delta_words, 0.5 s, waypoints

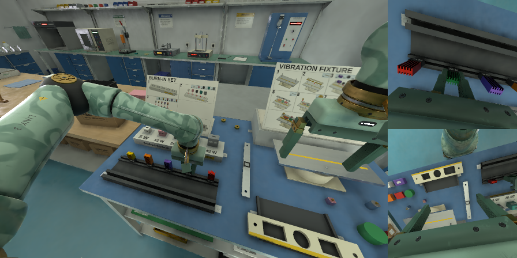R 257 219 172, 0 100 0, -96 0 28, 110. L -18 442 291, 0 100 -1, -96 0 27, 25. Base. Camera 457, 0 63 77, 100 0 0

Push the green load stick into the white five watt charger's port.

R right 0 tipaway 0 L left 54 up 57 away 53 tipaway 0 close 24 B500500500
